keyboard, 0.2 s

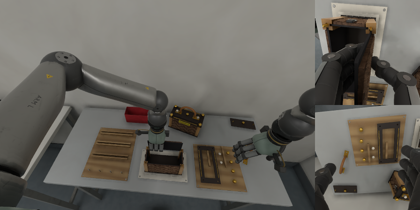R 374 558 226, -1 100 1, -100 -1 9, 108, tips 0 -64 145, 23 62 147, 0 62 147, -23 62 147. L -4 676 328, -1 100 -5, 9 5 99, 1, tips 0 11 144, 23 -8 147, 0 -8 147, -23 -8 146. Base. Camera 827, 0 75 66, 100 0 0

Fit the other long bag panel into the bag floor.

L> f4 w2 k2 j1 x1
